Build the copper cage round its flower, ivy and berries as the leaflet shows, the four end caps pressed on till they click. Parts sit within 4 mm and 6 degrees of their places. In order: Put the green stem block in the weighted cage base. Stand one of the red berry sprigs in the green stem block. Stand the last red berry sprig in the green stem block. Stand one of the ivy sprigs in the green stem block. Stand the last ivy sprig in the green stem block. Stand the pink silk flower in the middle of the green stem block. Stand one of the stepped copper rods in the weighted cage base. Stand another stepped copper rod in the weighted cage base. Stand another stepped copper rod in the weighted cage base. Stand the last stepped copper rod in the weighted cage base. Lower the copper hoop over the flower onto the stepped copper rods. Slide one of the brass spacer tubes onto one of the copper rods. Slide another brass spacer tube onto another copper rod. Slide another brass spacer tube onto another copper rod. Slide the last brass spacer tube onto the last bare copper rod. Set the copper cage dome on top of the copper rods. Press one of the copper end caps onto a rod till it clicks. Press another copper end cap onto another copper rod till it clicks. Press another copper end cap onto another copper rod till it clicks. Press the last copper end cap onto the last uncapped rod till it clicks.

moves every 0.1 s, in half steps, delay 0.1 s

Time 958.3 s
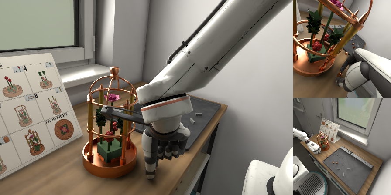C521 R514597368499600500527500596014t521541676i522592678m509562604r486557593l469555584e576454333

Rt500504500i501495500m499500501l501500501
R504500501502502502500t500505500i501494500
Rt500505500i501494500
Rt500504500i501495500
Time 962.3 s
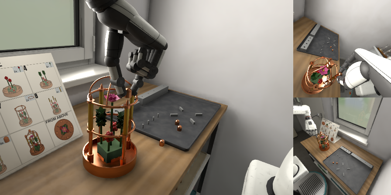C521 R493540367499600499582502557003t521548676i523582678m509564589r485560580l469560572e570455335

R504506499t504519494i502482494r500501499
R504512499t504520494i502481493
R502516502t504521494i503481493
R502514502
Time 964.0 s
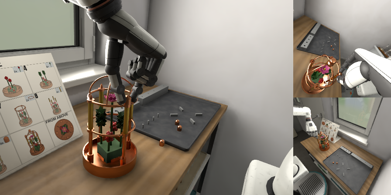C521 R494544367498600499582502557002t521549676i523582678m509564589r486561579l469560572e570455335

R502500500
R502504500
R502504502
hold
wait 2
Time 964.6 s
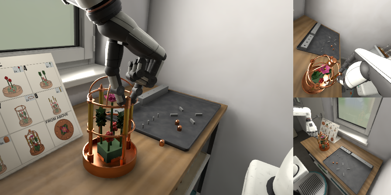C521 R494545367498600499582502557002t521549676i523581678m509564589r486561579l469560572e569455335

Rt502510497i501490497
R504498499t501500500i500499500
R502496500t500499500i500501500
Rt500499500i500501500
R502496502t500499500i500502500
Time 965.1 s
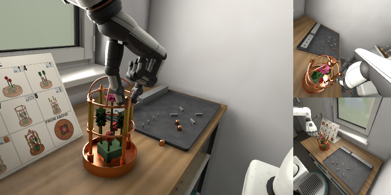C521 R494545367498600499582502557005t521547677i523583678m509564589r486561579l469560572e570455335

R502492502t500498500i500502500
R502478502t500492499i499510499m500498504r500500504l501498504
R504466501t500487500i498514500m500497506r500498505l500498504
R513460504498506500500i498513500m500499510r500497510l501497508
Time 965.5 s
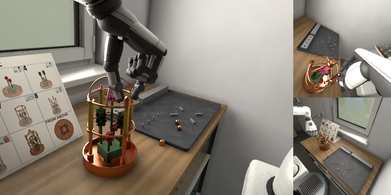C521 R494542367498600499582502557013t521542676i523590678m509562592r486560582l469558574e570455335

R522466511496512501500m500500506l500499505
R537480521496518499500m500500503r500500505l501500504
R553494528493526497500m499500503r500500503l501500502
R560512535491534497500m499501505r500500503l501500502
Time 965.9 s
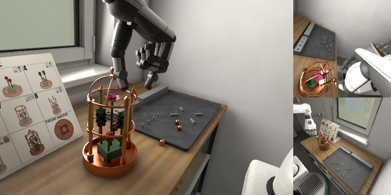C521 R500536369498600496588503548026t521533677i521600678m509561599r486558590l469557581e574454336

R563524539490536498500l500500502
R557536542490536498500m500500503r500499502l500500502
R549542543491536497500m500500503
R541550546493536497500m500500502l501499501
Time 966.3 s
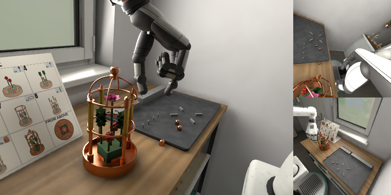C521 R512542377497599489597506523027t521533677i521601678m509562604r486557593l469556583e578453339

R533554546491536497500l501499501
R527558546491536497500
R526562549491536497500
R522564549494536499500
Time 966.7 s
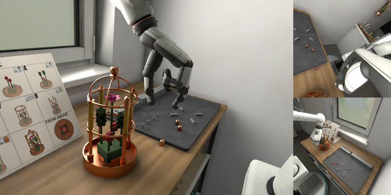C521 R519554387495599484600504495027t521533677i521601678m509562605r486557594l470555584e574455345

R519566548494536499500
R519572548492536499500
R517578548492536501500
R515582544494534501500
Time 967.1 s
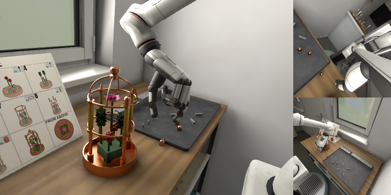C521 R522570397491597479595502467027t521533677i521601678m509562605r486557594l470555584e567460356

R514582538496530501500
R512572526498522500500
R506552513500510502500
R503524504
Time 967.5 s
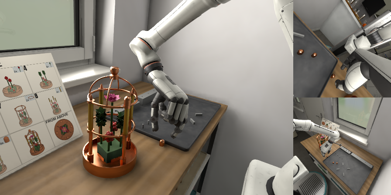C521 R525587404488597477586499449027t521533677i521601678m509562605r486557594l470555584e561467369

R502506502502500502500
hold
hold
hold
hold
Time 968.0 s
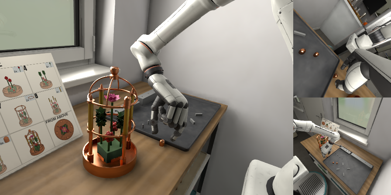C521 R525589405487597478586500449027t521533677i521601678m509562605r486557594l470555584e561468370

R500498498
R499498496
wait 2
R502498500
hold
R502508500t500505500i500494500
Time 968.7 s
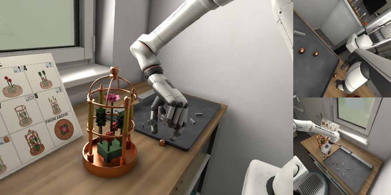C521 R524589404487597478586500449027t521533677i521601678m509562605r486557594l470555584e561468370

R502524500
R502534500t500505500i500494500
R502530500i500497499
R502518500t500505499i500494499m500500497r500501497l500501497
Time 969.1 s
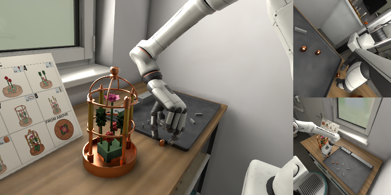C521 R524594404487597478586500449019t521538677i522595678m509562605r486557594l470555584e559470371

R502508500t500501500i500498500m500500501r500501500l500500501
Rt500503499i500496499m500500499r500500498l500500499
Rt500499500i499501500m500500502r500500502l500499502
hold
Rt500503501i500498501
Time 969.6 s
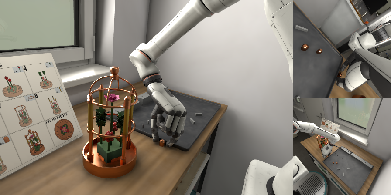C521 R524596404487597478586500449014t521541676i522591678m509561605r486557593l469555584e558471372

R500500498
Rt500504500i500495500
Rt500505500i500494500
Rt500505500i501494500
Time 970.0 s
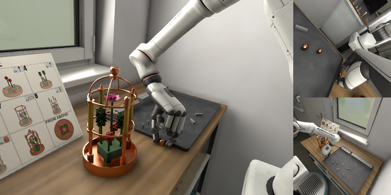C521 R524596404487597478586500449009t522544677i522588678m509561605r486557594l469555585e558471372

Rt500505500i501494500
Rt500505500i501493500
R502500500t500503499i500495499
R502496500t500509497i501490496m500500497r500500497l501501497
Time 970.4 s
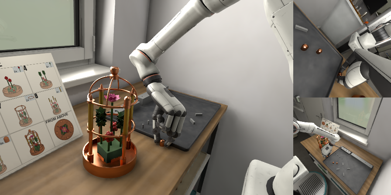C521 R524596404487597478586500449003t522548677i522584679m509561605r486557594l469555585e558471372

R502490500t501515495i502485494m500499495r500500496l501501496
R502480500i502487495m500500495r500500496
R502470498t501509497i501493497m500500495r500500496l501501496
R500474498t500507498i501494498m500500495r500500496
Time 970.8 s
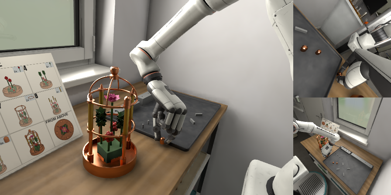C521 R524593404487597478586501449002t522549677i522582678m509561601r486557590l470556581e559470371

R502486500r500500496l501501497
Rt500509498i501492498m500500496r500501496l500501497
Rt500507498i501493498m500500496r500501496l500501497
Rm500500496r499501496l500501497
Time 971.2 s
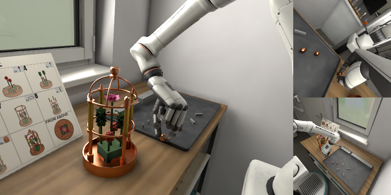C521 R524591404487597478586501449002t521549677i522583678m509562595r486558585l470558576e560469370

R495488497t501507498m500500496r499501496l500501497
R489470492500504502500m500501497
R480448487500508502500
R471426484500512500500m500502498r500502499
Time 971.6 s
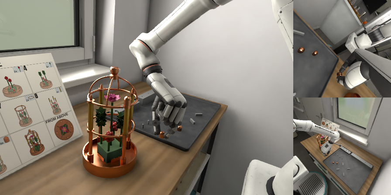C521 R523587403485597479585501447003t522548677i522583678m509563591r486559581l469559573e561468369

R465412481500514500500t500508498
R464410477498514500500t500510497i501491497r500502499
R462408477498516502500t501511497i502489497l500501499
R462408477498516502500t501513496i502488496
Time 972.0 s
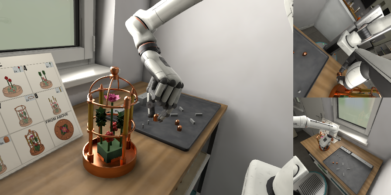C521 R515568399483597481579502439003t522549676i522583678m509564589r486560580l469559573e564464364

R462410475498516502500t501515496i502486496
R460412474498516502500t501516495i502485495
R458416474498516502500
R455420472498516502500
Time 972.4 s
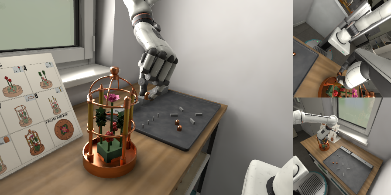C521 R506549394479596483571503430003t522549676i522583678m509564589r486561580l469560572e566461360

R458436474498514502500
R464458477498510502500
R478486485498508500500
R489510492
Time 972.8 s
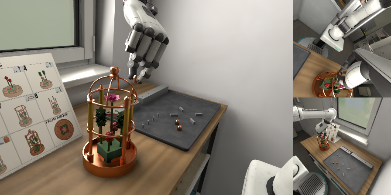C521 R497537390477596485564503424002t522549676i522583678m509564589r486561580l469560572e566461358

R497518496
Rt501510497i502489496
Rt501512497i502488496
Rt500507498i501493498r499501499
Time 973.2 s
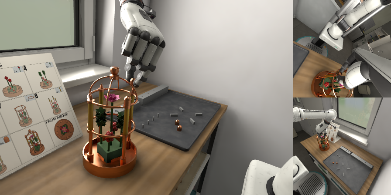C521 R496539389477596484563503423003t522549676i523582678m509564589r486561580l469560572e565461358

R502500500500500502500i501494498
Rt501507498
R502498500
hold
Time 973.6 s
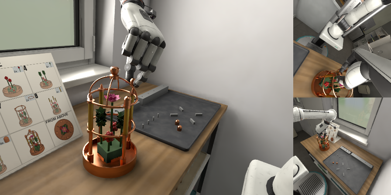C521 R496540389476596485563503423003t522549676i523583678m509564589r485561579l469560572e565461358

hold
R504498501
hold
hold
hold
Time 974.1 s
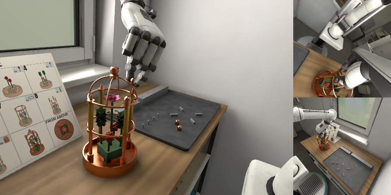C521 R496539389476596485563503423003t522549676i523583678m509564589r485561579l469560572e565461358

R502506498t500509498i501491498
R501512496
R504516497i501491497
R504514499t501509497
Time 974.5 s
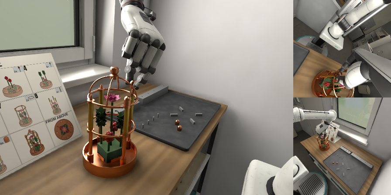C521 R496541389476596484563503423003t522549677i522583679m509564589r485561579l469560572e565461358

R502514500
R502512500
R502512500
R504508499
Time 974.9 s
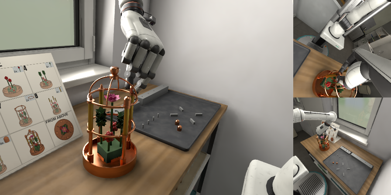C521 R496545389476596484563503423003t522549676i522583678m509564589r485561579l469560572e564461358

R504506499t501510497i502490497
R502504500t501512497i502488497
R502500500t501514496i502486496
R502496500t502516495i503484495
R502492500t502518494i503482493
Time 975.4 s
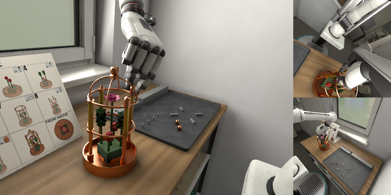C521 R496545389476596484563503423003t521549676i523583678m509564589r485561579l469560572e565461358

R500490500t502516495i503484494
Rt501514496i501486495
Rt501516495i502484495
Rt502518494i503482494
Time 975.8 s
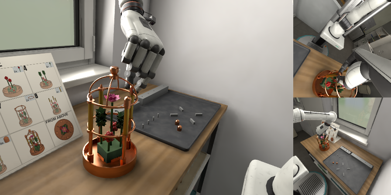C521 R496544389476596485563503423003t522549676i523582678m509564589r485561579l469560572e565461358

Rt502521493i503480492
hold
R504500499
R504504499
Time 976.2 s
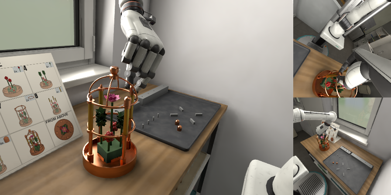C521 R496544389476596485563503423002t522549676i522582678m509564589r485561579l469560572e565461358

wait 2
Rt501513496i502488496
Rt501504499i501496499
R502496498t500499500i500501500
Rt500499500i500501500
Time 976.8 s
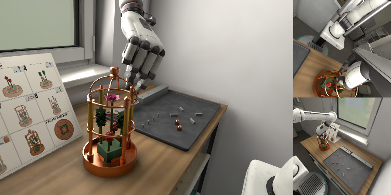C521 R496545389476596485563503423003t522549676i523583678m509564589r485561579l469560572e565461358

R502496500t500498500i500501500
R502492500t500498500i500502500
R502478500t500494500i499506500m500499502r500499502l500499502
R504466499t500489500i499512500m500501505l501496504
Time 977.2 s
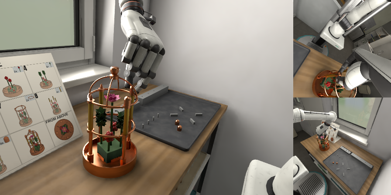C521 R496544389476596484563503423007t522546676i523585678m509564589r485561579l469560572e565461358

R509466505500498500500t500488500i499513500m500500507r500497508l501498504
R516474512500496500500m500496508r500498505l501498507
R530496526500490500500m499498509r500498509
R544516540502484498500i500502500r500499507l501499503
